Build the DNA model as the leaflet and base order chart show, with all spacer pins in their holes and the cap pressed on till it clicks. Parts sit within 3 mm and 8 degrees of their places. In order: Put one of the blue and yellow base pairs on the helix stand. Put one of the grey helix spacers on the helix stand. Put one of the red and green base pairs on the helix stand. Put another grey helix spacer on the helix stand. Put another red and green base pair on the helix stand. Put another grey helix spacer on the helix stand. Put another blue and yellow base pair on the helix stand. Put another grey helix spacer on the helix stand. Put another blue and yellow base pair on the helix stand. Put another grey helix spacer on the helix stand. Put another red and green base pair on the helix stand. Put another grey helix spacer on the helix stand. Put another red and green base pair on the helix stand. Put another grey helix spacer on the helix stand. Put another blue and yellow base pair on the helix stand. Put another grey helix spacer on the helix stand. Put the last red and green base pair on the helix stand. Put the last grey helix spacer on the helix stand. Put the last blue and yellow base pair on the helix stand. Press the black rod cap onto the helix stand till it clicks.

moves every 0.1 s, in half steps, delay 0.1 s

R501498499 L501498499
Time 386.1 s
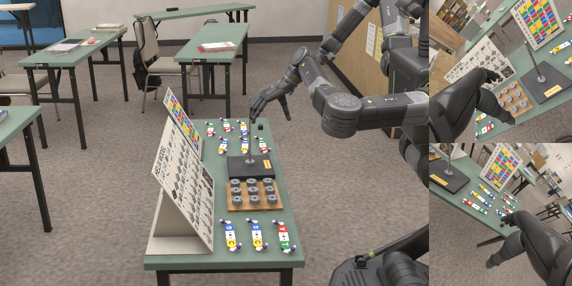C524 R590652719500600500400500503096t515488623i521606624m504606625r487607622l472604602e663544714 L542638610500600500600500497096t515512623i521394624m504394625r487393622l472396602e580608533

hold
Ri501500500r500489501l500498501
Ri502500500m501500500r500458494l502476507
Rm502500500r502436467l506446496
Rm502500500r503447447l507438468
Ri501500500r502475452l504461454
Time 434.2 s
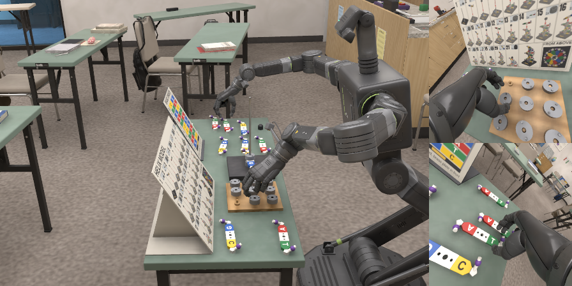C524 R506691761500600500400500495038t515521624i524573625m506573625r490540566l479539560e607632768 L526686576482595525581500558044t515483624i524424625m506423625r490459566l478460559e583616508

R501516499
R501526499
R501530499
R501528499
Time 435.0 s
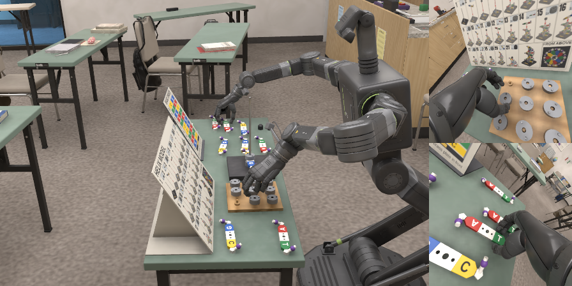C524 R506700761500600500400500495031t515524624i524570626m506570625r490540566l479539560e606634767 L526686576482595525581500558044t515483624i524424625m506423625r490459566l478460559e583616508

R501500499t500504500i500495500m500495500
Ri500494500m500495500
R501500499t500501500i500494500m500495500
Rt500499500i500496500m501500500
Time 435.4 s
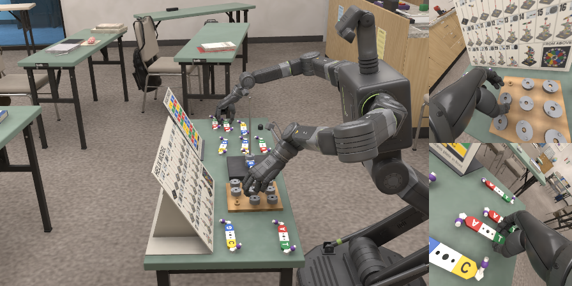C524 R506700761500600500400500495024t515526624i524565626m506565626r490540566l479539560e606634767 L526686576482595525581500558044t515483624i524424625m506423625r490459566l478460559e583616508

Rt500508498i499496498m500497498r500500499l500500499
Rt501518495i499494497m500494497r500500497l500500497
R504496499t502524493i498491497m499490496l501500497
R501472499t502522493r500500497
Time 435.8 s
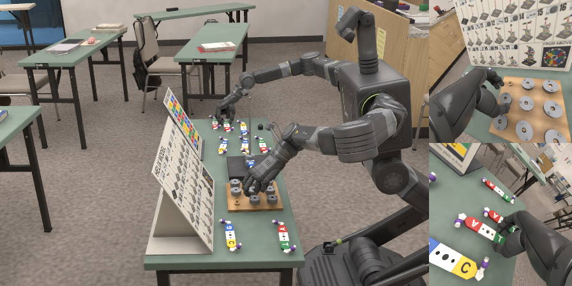C524 R506700760500600500400500495022t515527624i524564625m506564625r490540565l478539558e606634767 L526686576482595525581500558044t515483624i524424625m506423625r490459566l478460559e583616508

R501444496i499490497r500500497l501501498
R504424482t502520494l501501498
R507420468500498500500i499489496r500500497l500500498
R506430455500492500500r500500497l500500498e504482501
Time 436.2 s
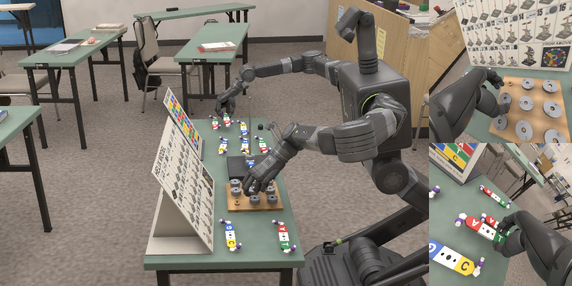C524 R507687757500600500400500494021t515528624i524564625m506564625r490540561l479540555e608632768 L526686576482595525581500558044t515483624i524424625m506423625r490459566l478460559e583616508

R507446445500486500500
R510448431500484500500i499490497r500501497l500501498
R513442414499484499500
R513434405497484500500
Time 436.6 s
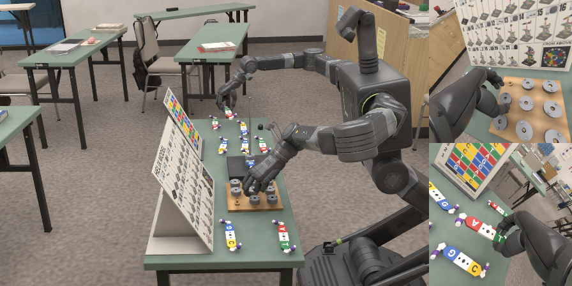C524 R508676743500600500401500484021t515528624i524564625m506564625r490541558l478541553e607629768 L526686576482595525581500558044t515483624i524424625m506423625r490459566l478460559e583616508

R515432404497484500500r500501499l500501498
R515432404500484500500
R515434407500484500500
R515432404499482499500r500501499e462480487
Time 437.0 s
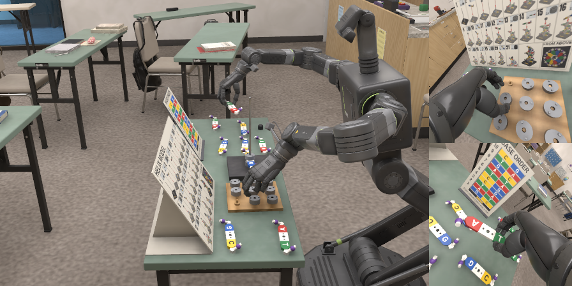C524 R511662723500600499404500472021t515528624i524564625m506564625r490542557l478542551e602628767 L526686576482595525581500558044t515483624i524424625m506423625r490459566l478460559e583616508

R515432404499482499500e455476483
R515432404499484499500e452476480
R515434404499484499500e449478477
R515434407499484499500e448472473 L501498499
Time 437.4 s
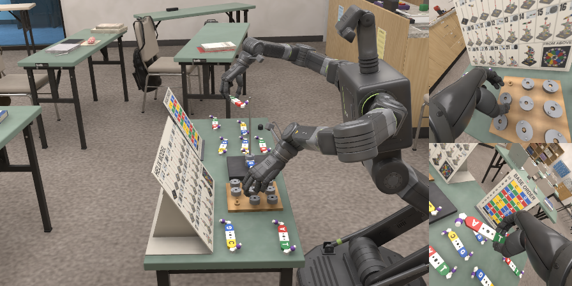C524 R513650706501600498407500462021t515528624i524564625m506564625r490542556l478542551e595624764 L526686576482595525581500558044t515483624i524424625m506423625r490459566l478460559e583616508

R515434407499484499500
R515432407497484500500
R515432404497482500500
R515434407500484500500
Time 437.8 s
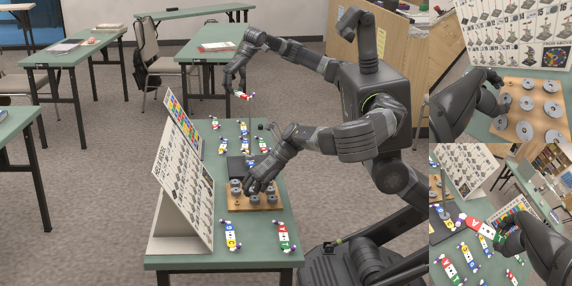C524 R516635683501600497413500450021t515528624i524564625m506564625r490542556l478542551e581616755 L526687575482595525581500558044t515483624i524424625m506423625r490459566l478460559e583616508

R515436407500484500500
R513442417499482499500e454458447
R512450427497482500500
R515458421
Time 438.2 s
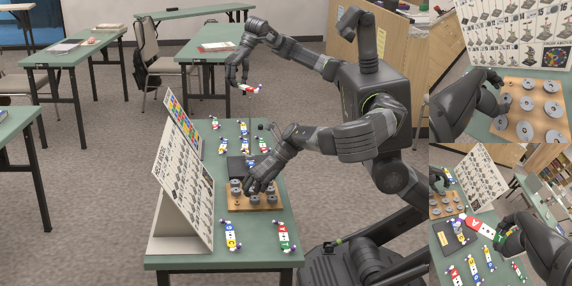C524 R518623665502600497420500439021t515528624i524564625m506564625r490542556l478542551e571608744 L526686575482595525581500558044t515483624i524424625m506423625r490459566l478460559e583615508

R515466410500496500500
R513484419500498500500
R510504436
R507522468
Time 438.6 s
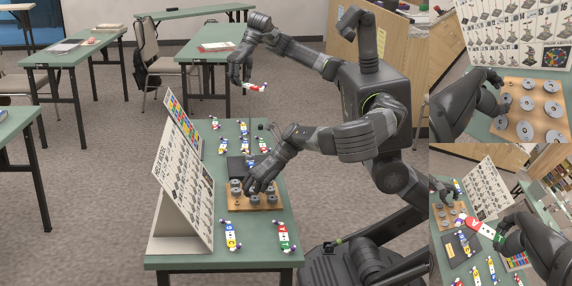C524 R520619650502600497422500438021t515528624i524564625m506564625r490542556l478542551e564603735 L526687575482595525581500558044t515483624i524424625m506423625r490459566l478460559e583616508

R504526490
R503518500
hold
R501498501
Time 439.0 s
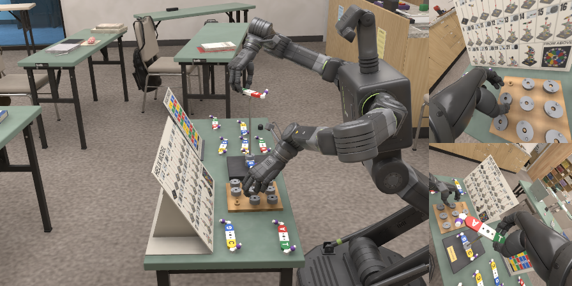C524 R521624647502600497422500438021t515528624i524564625m506564625r490542556l478542551e562605733 L526687575482595525581500558044t515483624i524424625m506423625r490459566l478460559e583616508

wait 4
R503498503
hold
R503498503
hold
hold
hold
R504500501
R506502500503502500500
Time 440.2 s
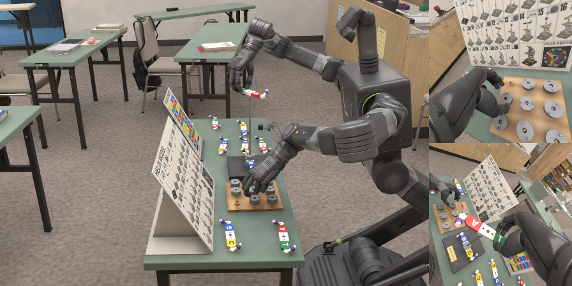C524 R521624647502600497422500438021t515528624i524564625m506564625r490542556l478542551e563605733 L526687575482595525581500558044t515483624i524424625m506423625r490459566l478460559e583616508

R506504500e501492499
R504506501
R503506503
R501506501
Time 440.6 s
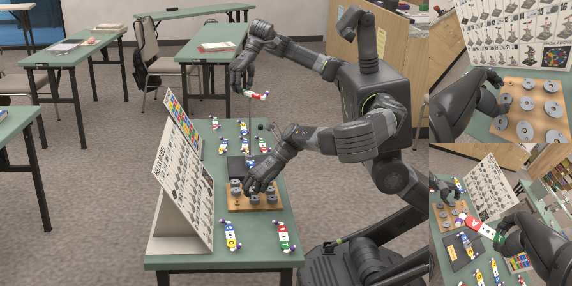C524 R522625647502600498421501438021t515528624i524564625m506564625r490542556l478542551e563604734 L526687575482595525581500558044t515483624i524424625m506423625r490459566l478460559e583616508

R501508501
R501508501
R503508500
R503508500
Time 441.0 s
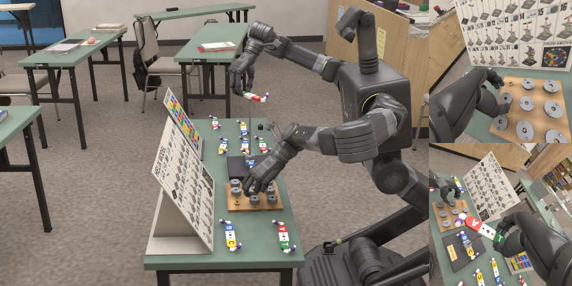C524 R521627647502600498421501438021t515528624i524564625m506564625r490542556l478542551e563605734 L526687575482595525581500558044t515483624i524424625m506423625r490459566l478460559e583616508

R503506503
hold
hold
hold
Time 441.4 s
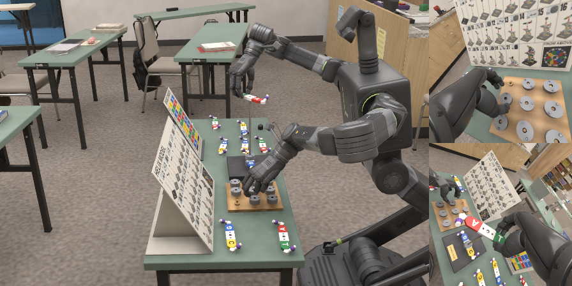C524 R521629647502600498421501438021t515528624i524564625m506564625r490542556l478542551e563606734 L526687575482595525581500558044t515483624i524424625m506423625r490459566l478460559e583616508

R503510500
R501528501
R501548501
R501564501
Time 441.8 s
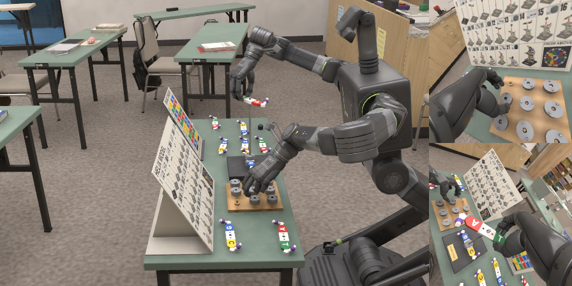C524 R521633647502600498421501439021t515528624i524564625m506564625r490542556l478542551e563608735 L526687575482595525581500558044t515483624i524424625m506423625r490459566l478460559e583616508

R503584500e500540514
R501596501e500542511
R503600503e501546513
R503604503e500552508
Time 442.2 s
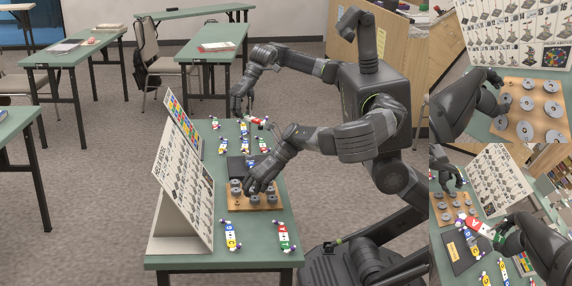C524 R521651647502600499421501438021t515528624i524564625m506564625r490542556l478542551e563615737 L526687575482595525581500558044t515483624i524424625m506423625r490459566l478460559e583616508

R503602500e501552510
R503598500
R501584501
R501566501
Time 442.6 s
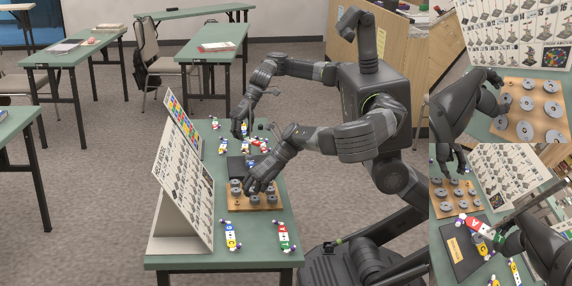C524 R521674647503600498421501438021t515528624i524564625m506564625r490542556l478542551e563628739 L526687575482595525581500558044t515483624i524424625m506423625r490459566l478460559e583616508

R501546501
R501530501
R501518501
R501512501
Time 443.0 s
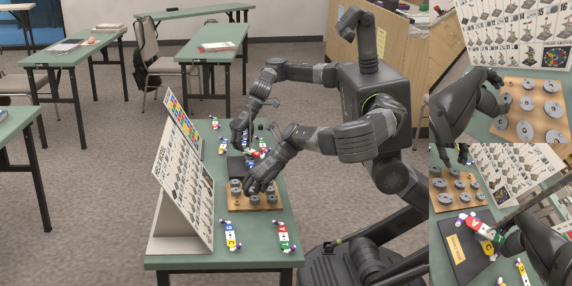C524 R521682647502600498421501438021t515528624i524564625m506564625r490542556l478542551e563633739 L526687575482595525581500558044t515483624i524424625m506423625r490459566l478460559e583616508

R503510500
R503506500
R501502501
hold
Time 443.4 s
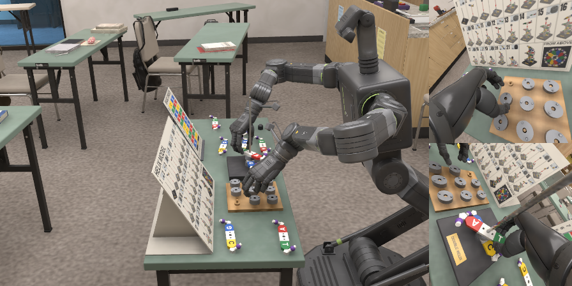C524 R521684647502600498421501438021t515528624i524564625m506564625r490542556l478542551e563634739 L526687575482595525581500558044t515483624i524424625m506423625r490459566l478460559e583616508

hold
hold
Rt501511497i499495498m500495498 L501506501
Rt501500500i500499500m500499500 L503514503
Rt500499500i500501500m500501500 L503522503e493518501
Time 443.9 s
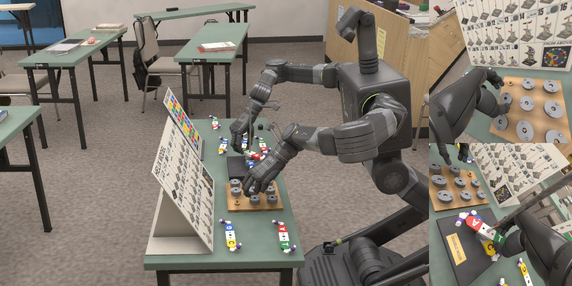C524 R521684647502600498421501438022t515528624i524564625m506564625r490542556l478542551e563634739 L526688575482595525581500558044t515483624i524424625m506423625r490459566l478460559e582617508

Rt500499500i500502500m500502500 L500526503e493532501
Rt500499500i500502500m500503500 L501526501
R503494500t500498500i500503500m500503500 L503520500t500497500i500503500m500503500
R503472500t499493500i500507500m500507500r500500503l500499503 L501512501t500495500i500505500m500505500
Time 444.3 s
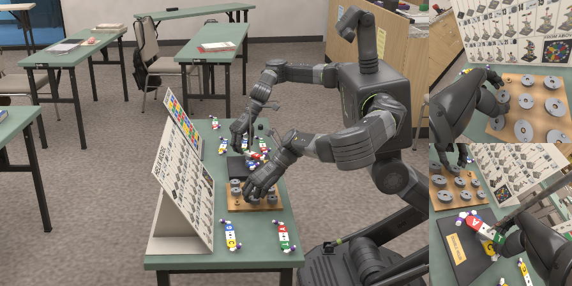C524 R521684647502600498421501438026t516526624i524566625m506567625r490542556l478542551e563634739 L526693576482595525581500558044t515483624i524424625m506423625r490459566l478460559e581621509

R504450501499500501500t499494500r500499504e500470503 L501508501
R510440510r500497505l501498506 Lt500496500i500505500m500505500
R517446523t500499500r500499505l500499503 Lt500496500i500505500m500505500
R527464550r500499505 Li500505500m500505500
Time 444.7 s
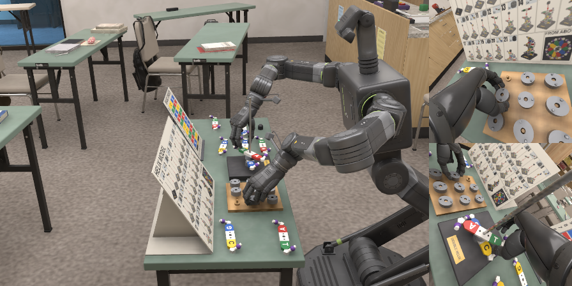C524 R523675649502600498421500438038t515520624i524573625m506573625r490540561l478540555e565628742 L526695576482595525581500558033t515478624i524430625m506429625r490459566l478460559e581622509

R538484572r500501503l500500502 Lt500496500i500505500m500505500
R538498570500496500500r500500502 Lt500499500i500501500m500501500
R531504551500490500500r500500502 Lt501491498i499503499m500503498r500500499l500500499
R517506528500480500500l500500502 Lt501482496i499507498m500507497r500500497l500500497
